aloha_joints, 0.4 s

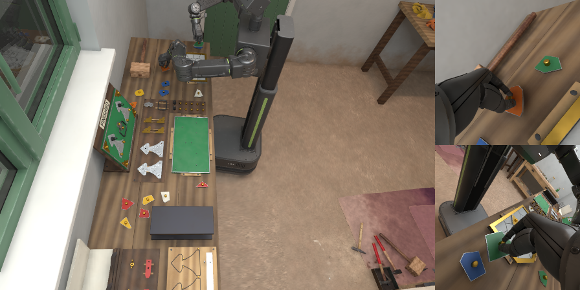R joints 90 76 -103 114 122 -73 -87, 362 -265 77, 0 0 -100, -43 90 0, 1, tips 14 29 105, 14 48 106, 6 37 54, -8 36 48, -18 35 44. L joints 83 16 -103 94 44 -69 86, 545 -28 30, 0 0 -100, -100 10 0, 1, tips 13 -29 104, 14 -48 106, 5 -37 58, -9 -34 52, -18 -33 47. Torso joints 664. Base. Camera 205 1384 1251, -4 -58 -81, -99 -10 11
[1.457, 0.280, -1.795, 1.647, 0.771, -1.210, 1.504, 0.01, 0.013, -0.029, 0.104, 0.014, -0.048, 0.106, 0.005, -0.037, 0.058, -0.009, -0.034, 0.052, -0.018, -0.033, 0.047, 1.567, 1.329, -1.791, 1.993, 2.137, -1.267, -1.512, 0.01, 0.014, 0.029, 0.105, 0.014, 0.048, 0.106, 0.006, 0.037, 0.054, -0.008, 0.036, 0.048, -0.018, 0.035, 0.044, 0.664, 0.000, 0.000, 0.000]

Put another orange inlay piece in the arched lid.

[1.539, 0.356, -1.805, 1.731, 0.960, -0.904, 0.982, 0.00, 0.014, -0.035, 0.103, 0.014, -0.042, 0.104, 0.005, -0.037, 0.056, -0.009, -0.034, 0.050, -0.018, -0.034, 0.045, 1.574, 1.329, -1.800, 1.993, 2.138, -1.264, -1.514, 0.00, 0.014, 0.039, 0.102, 0.015, 0.038, 0.103, 0.006, 0.037, 0.055, -0.008, 0.036, 0.048, -0.018, 0.035, 0.044, 0.664, 0.000, 0.000, 0.000]
